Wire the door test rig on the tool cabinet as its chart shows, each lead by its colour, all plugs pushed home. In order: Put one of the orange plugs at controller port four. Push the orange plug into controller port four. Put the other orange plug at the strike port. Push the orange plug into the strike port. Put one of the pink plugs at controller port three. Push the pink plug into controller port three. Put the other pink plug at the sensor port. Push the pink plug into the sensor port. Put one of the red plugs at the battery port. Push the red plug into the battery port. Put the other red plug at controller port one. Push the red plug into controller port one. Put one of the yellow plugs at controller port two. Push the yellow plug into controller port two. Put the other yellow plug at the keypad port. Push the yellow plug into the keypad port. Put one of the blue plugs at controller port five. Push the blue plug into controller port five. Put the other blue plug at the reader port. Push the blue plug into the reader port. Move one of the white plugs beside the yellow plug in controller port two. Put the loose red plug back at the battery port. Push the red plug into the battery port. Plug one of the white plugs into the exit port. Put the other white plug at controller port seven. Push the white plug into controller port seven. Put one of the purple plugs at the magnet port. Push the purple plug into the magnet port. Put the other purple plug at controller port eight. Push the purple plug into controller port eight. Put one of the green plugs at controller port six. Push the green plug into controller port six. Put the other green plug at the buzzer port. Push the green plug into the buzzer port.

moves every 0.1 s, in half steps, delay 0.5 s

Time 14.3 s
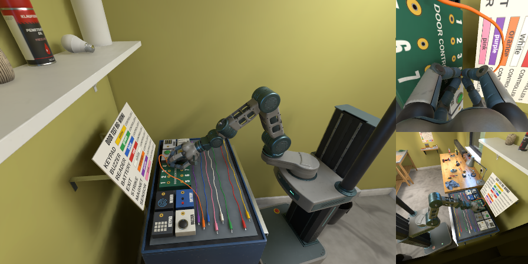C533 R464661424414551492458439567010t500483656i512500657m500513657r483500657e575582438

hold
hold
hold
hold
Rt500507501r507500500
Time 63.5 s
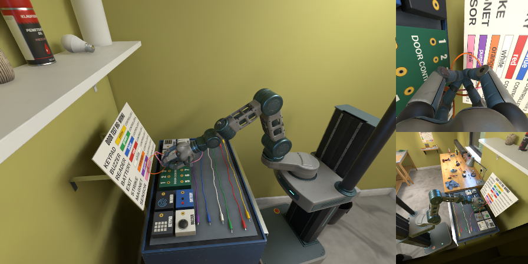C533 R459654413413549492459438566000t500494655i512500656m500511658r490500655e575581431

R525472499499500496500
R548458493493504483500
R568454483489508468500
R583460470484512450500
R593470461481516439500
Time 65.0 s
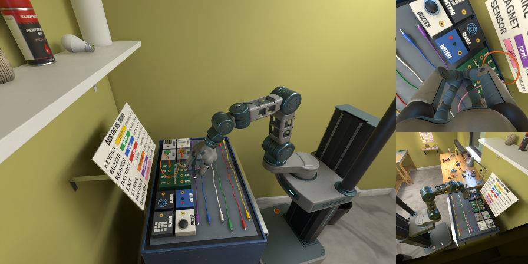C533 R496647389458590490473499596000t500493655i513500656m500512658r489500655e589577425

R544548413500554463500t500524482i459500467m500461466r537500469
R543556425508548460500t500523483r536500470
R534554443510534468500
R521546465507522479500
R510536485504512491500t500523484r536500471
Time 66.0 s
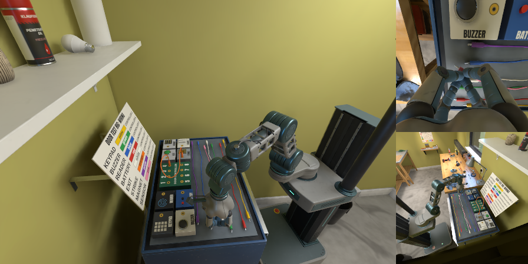C533 R517666346500600500563500577000t500494654i515500657m500507656r489500655e573587390

Rt500522484i458500467m500463467r536500470
hold
Rt500523484
R500500500i458500466m500462467r537500470
hold
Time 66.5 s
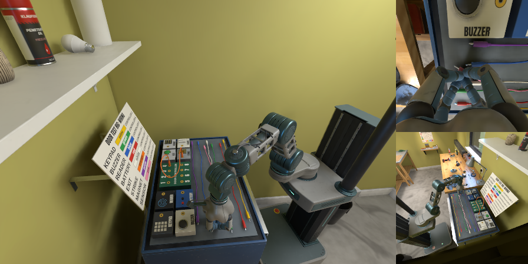C533 R517669346500600500564500577000t500494654i515500657m500507656r489500655e572588389

hold
hold
R500500500
hold
Rm500463467r536500470
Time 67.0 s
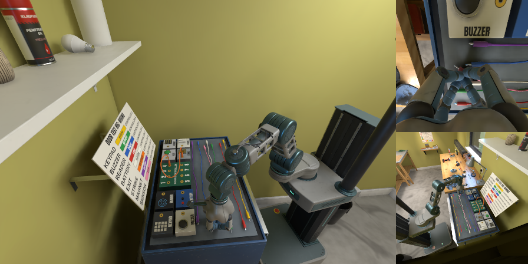C533 R517669346500600500564500577000t500494654i515500657m500507656r489500655e573588389

Rt500522483
Rt500521484i459500467m500465468r534500471
Rt500511491i470500479m500477480r523500482
Rt500493499i491500493m500501495r501500496
Rt500482503i506500499m500518501r486500502
Rt500481504i509500500m500519503r485500503
Rt500487504i510500502m500518504r488500504
Ri506500502m500507502r495500502
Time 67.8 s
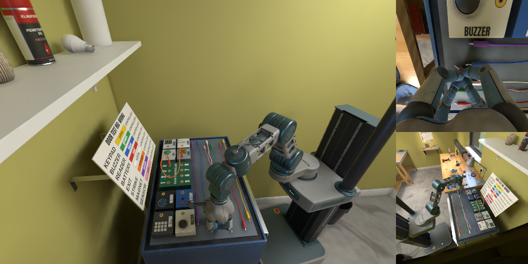C533 R517669346500600500564500577000t500494654i515500657m500507656r489500655e573588389

Rt500500501i501500501m500501501
R500498500m500498500r501500500
R498492501t500501500m500498500
R498482501m500498500
R500468500t500501500r501500500
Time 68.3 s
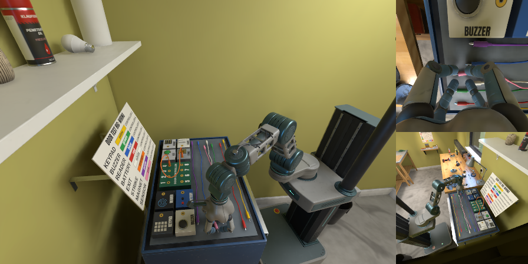C533 R517669346500600500564500577032t500475657i523500657m500526657r475500657e573588389

R500462500
R500474500m500499500
Rt500501500m500499500r501500500
hold
hold
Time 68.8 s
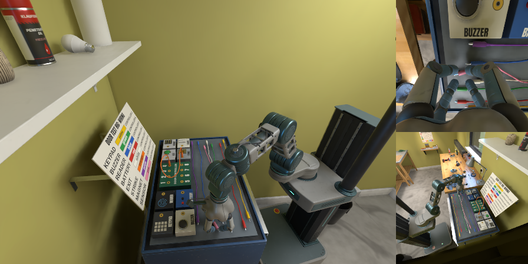C533 R517667346500600500564500577030t500476657i523500658m500525658r476500657e573588389

R504494501t500501500i499500500m500499500r501500500
R511490501t500506497i490500496m500490496r509500496
R521488502t500503500i497500500m500496500r504500500
R530488502t500507497i489500495m500490495r510500496
R528492503t500499502i502500502m500502502r499500502
R521496502t500505498i492500497m500492497r507500497
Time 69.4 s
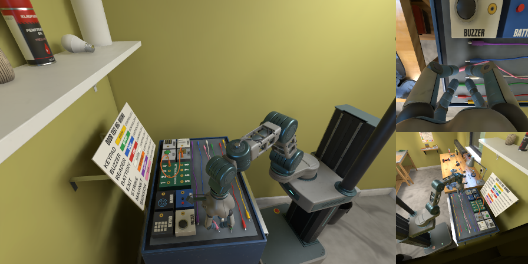C533 R517662346500600500564500577027t500477658i523500658m500523658r477500657e574587390

Rt500497501i503500502m500504502r497500502
Rt500498501i504500502m500504502r496500502
R500500500
Ri504500501
hold
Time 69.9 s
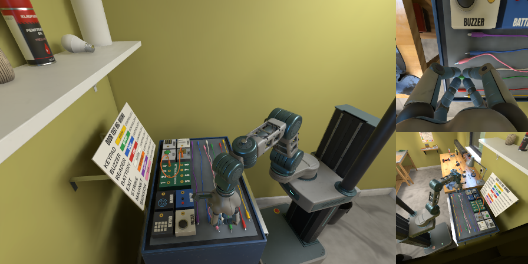C533 R523660346500600500564500577013t500483656i515500655m500515655r485500655e578584392

hold
R492508500500488500500
R482520501500474500500
R472530504500460500500
R468536505500454500500
R474534503500464500500
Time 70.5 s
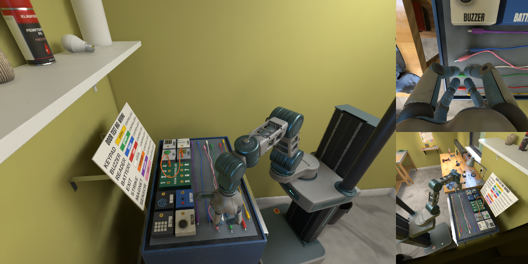C533 R524660346500600500564500577020t500480658i519500657m500520658r480500657e579584392

R485530500498478501500
R496522499
R499514502
hold
R500502500
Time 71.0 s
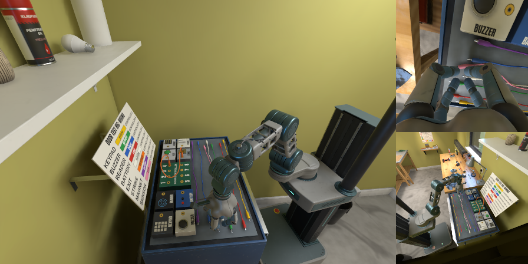C533 R519665347500600500542500591020t500480658i519500657m500520658r480500658e574587391

hold
hold
hold
hold
hold
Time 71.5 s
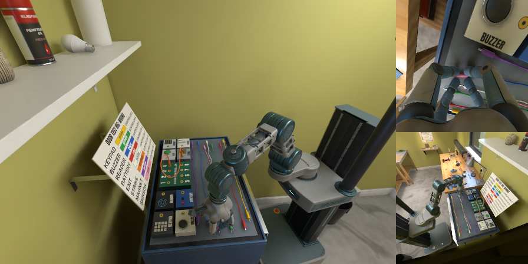C533 R517670347500600500533500594020t500480658i519500657m500520658r480500658e572588391

Rt500505500i496500500m500495500r505500500
hold
Rt500505500m500494500r505500500
Rt500506500i496500501m500494500r505500500
R500502500t500500499i495500500m500499499r500500499
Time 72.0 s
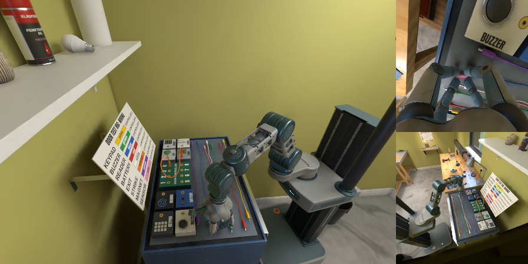C533 R517671347500600500533500594020t500480658i519500657m500520658r480500658e572588391

Rt500506497i492500496m500490495r509500495
hold
Ri494500496m500491496
R500504500t500504498m500492496r507500497
Rt500505497i493500496m500491495r509500496
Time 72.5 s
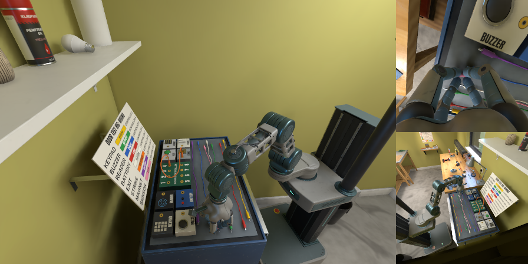C533 R517670347500600500533500594011t500485658i516500658m500515658r484500658e572588391

Rt500506497i492500496m500490495r510500496
Rt500507497i491500495m500489494r511500495
R500502500t500507496i490500494m500488493r512500494
Rt500508496i488500494m500486493r513500493
R500500500t500509495i487500493m500485492r514500492
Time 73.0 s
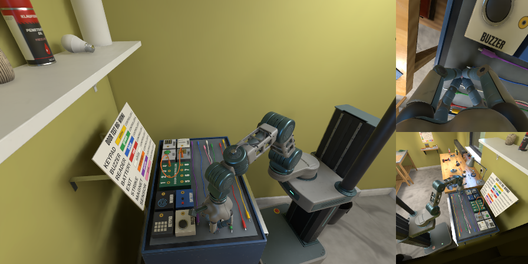C533 R517671347500600500533501594006t500488657i513500657m500513657r487500656e572588391

R500496500t500510495i486500492m500484491r516500491
Ri485500491m500483490r517500490
Rt500511494i484500491m500482490r518500490
Rt500512494i483500490m500481489r519500489
Rt500513493i482500489m500480488r520500488
Rt500514492i480500488m500479487r521500487
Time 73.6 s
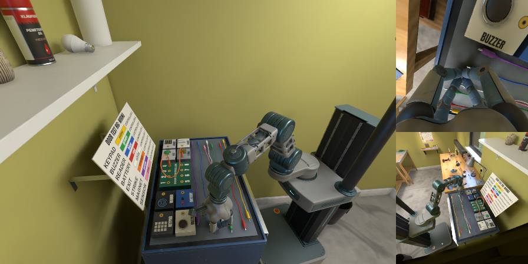C533 R517670347500600500533500594006t500488657i513500656m500512657r487500657e572588391

R500498500i479500487m500478486r522500486
R500492500t500515491i478500486m500476485r523500485
R499482502499498502500t500516491i477500485m500475484r524500484
R497462511496494509500t500516490i476500484m500474483r525500483
R492444523493486519500t500517489i475500483m500473482r526500482
R482430547489470528500t500518489i474500482m500472481r527500481
R472428570491456536500i473500482m500471480r528500481
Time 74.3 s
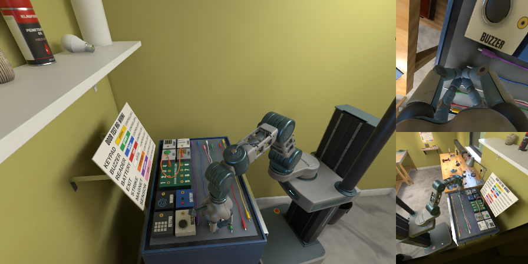C533 R517670347500600500533500594006t500488657i513500656m500512657r487500657e572588391

R461436590500448537500t500519488i472500481m500470479r529500480
R453450600510444535500t500520488i471500480r530500479
R449466606517446532500t500521487i470500479m500469477r531500478
R446476611523448531500t500521486i469500477m500468476r532500476
R446480613530448531500t500522486m500467475r533500476e516496558
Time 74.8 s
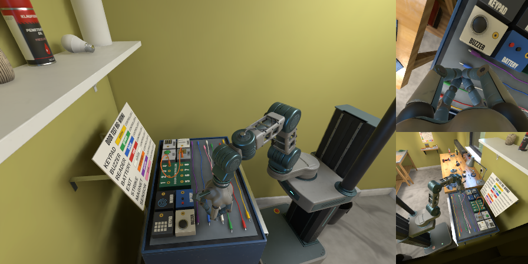C533 R513657353485598492516511598006t500488656i513500656m500512657r487500657e579582399

R446482611531450531500t500523485i468500476m500466474r534500475
R443486607531454531500i467500475m500465473r535500474
R436490599530460531500t500524484i466500474m500464472r536500473
R423502582525470537500i465500473m500463471r537500472
R410514565518480543500t500525483i464500472m500462470r537500471
